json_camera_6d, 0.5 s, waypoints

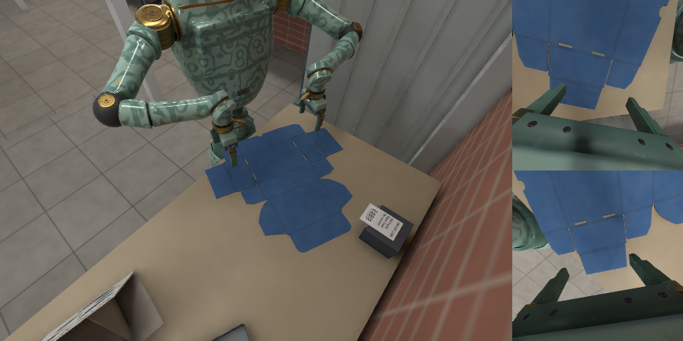R -101 -69 906, 2 58 81, 41 74 -54, 110. L 222 -213 1038, 2 58 82, -42 -73 53, 109. Base. Camera 836, -2 -58 -81
{"right": {"position": [-0.101, -0.069, 0.906], "rotation": [0.913, -0.343, 0.222, 0.408, 0.735, -0.541], "gripper": 0.110}, "left": {"position": [0.222, -0.213, 1.038], "rotation": [-0.908, 0.355, -0.224, -0.419, -0.735, 0.533], "gripper": 0.109}, "base": [0.000, 0.000, 0.000]}

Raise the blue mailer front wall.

{"right": {"position": [0.001, -0.021, 0.957], "rotation": [0.904, -0.406, 0.130, 0.409, 0.738, -0.537], "gripper": 0.080}, "left": {"position": [0.107, -0.213, 1.102], "rotation": [-0.909, 0.352, -0.225, -0.417, -0.732, 0.539], "gripper": 0.014}, "base": [0.000, 0.000, 0.000]}
